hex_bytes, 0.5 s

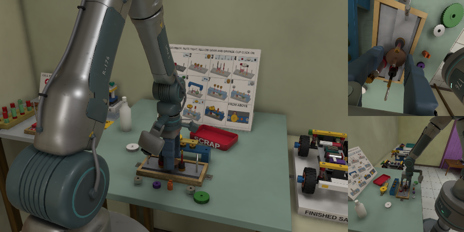R -14 532 826, 0 100 -2, -30 -2 -95, 52. Base. Camera 579, 0 40 91, 100 0 0

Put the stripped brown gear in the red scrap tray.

8047F381D8008008008AB800800800
